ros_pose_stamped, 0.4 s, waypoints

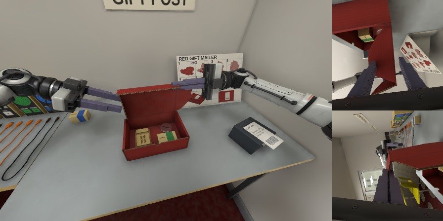R 506 -99 244, -7 100 0, -27 -2 -96, 2. L 513 113 184, 6 -90 -42, 100 6 1, 56. Base. Head -9 40. Camera 154 -13 433, 76 -11 -64, -15 -99 0
right_pose: {position: {x: 0.5061, y: -0.0987, z: 0.2444}, orientation: {x: -0.704, y: 0.069, z: 0.121, w: 0.697}}
right_gripper: {position: 0.0021}
left_pose: {position: {x: 0.5126, y: 0.1130, z: 0.1843}, orientation: {x: 0.579, y: 0.613, z: -0.365, w: 0.395}}
left_gripper: {position: 0.0564}
base: {forward: 0.0000, left: 0.0000, turn_left: 0.000}
head: {pan: -0.149, tilt: 0.701}

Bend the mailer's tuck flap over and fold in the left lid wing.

right_pose: {position: {x: 0.5044, y: -0.0964, z: 0.2324}, orientation: {x: -0.705, y: -0.052, z: -0.004, w: 0.707}}
right_gripper: {position: 0.0001}
left_pose: {position: {x: 0.5188, y: 0.0868, z: 0.1843}, orientation: {x: 0.577, y: 0.616, z: -0.369, w: 0.390}}
left_gripper: {position: 0.0394}
base: {forward: -0.0001, left: 0.0001, turn_left: 0.000}
